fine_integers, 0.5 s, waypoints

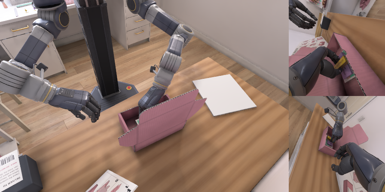R 572 -220 153, 22 12 -97, 27 95 18, 26, tips 15 26 124, 22 67 125, 5 67 125, -13 68 121, -28 70 109. L 629 -2 54, 46 -1 -89, 0 100 -1, 18, tips 14 -27 124, 24 -59 126, 6 -61 125, -10 -43 56, -22 -42 51. Base. Camera 930 -204 639, -55 31 -77, 46 89 2
57168,-22021,15282,4268,29028,2275,2613,1542,2595,12394,2157,6717,12511,455,6698,12495,-1280,6794,12136,-2758,6990,10918,62900,-151,5427,-56,26638,-99,1754,1446,-2717,12437,2391,-5877,12644,634,-6066,12454,-1044,-4267,5618,-2181,-4157,5127,0,0,0

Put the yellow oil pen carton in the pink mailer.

57187,-22028,15281,4270,29031,2274,2560,1539,2605,12394,2155,6722,12509,457,6627,12494,-1284,6813,12153,-2754,7008,10919,62875,-101,5079,-40,26681,-19,2691,1410,-2155,12448,2373,-6389,12603,638,-6571,12428,-1066,-4299,5593,-2126,-4112,5098,2,-2,1
